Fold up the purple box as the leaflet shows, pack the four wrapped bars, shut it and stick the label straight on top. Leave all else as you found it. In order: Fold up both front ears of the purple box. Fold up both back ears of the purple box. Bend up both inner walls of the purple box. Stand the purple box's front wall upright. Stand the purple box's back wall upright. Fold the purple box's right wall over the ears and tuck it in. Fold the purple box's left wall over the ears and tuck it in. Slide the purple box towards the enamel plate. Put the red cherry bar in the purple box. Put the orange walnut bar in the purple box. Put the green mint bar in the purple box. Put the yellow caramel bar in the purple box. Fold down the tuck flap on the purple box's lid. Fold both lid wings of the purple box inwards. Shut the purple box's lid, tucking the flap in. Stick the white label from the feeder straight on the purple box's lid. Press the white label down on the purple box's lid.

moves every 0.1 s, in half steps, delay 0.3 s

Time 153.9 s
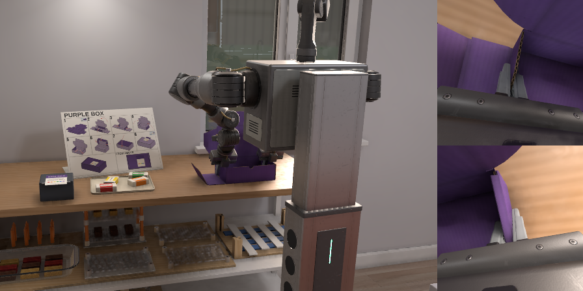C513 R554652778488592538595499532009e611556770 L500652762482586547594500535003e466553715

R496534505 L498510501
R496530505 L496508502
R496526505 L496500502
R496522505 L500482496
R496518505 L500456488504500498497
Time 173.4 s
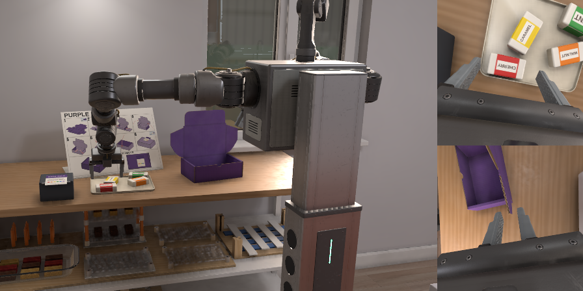C513 R522606802454586477456501590026e595530766 L391640702488590541596500527100e412544622

L500528500500500500479
L500512500500500500471
hold
hold
L500500500
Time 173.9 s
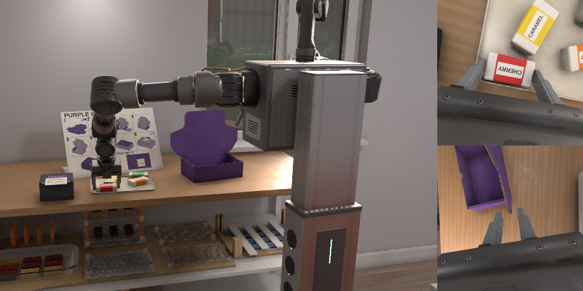C513 R522606802454586476456501590026e595530766 L390651703488591541596500528079e411548628

L500498500
L500484500
L505466502
L527438517
L556426536
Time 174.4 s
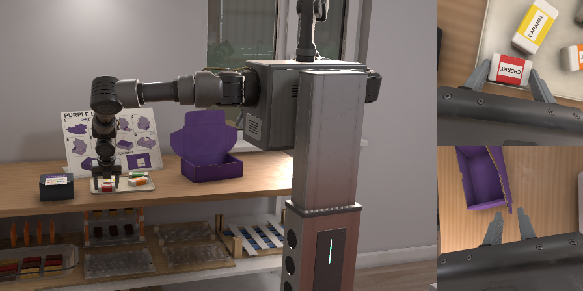C513 R522606802454586476456501590026e595530766 L390651703488591541596500529067e411548628

L588442557500498500500
L610470568500496500500e500488559
L620484574500494500500e505490584
L619478572501494502500e508488591
L618472570500494500500e513486600
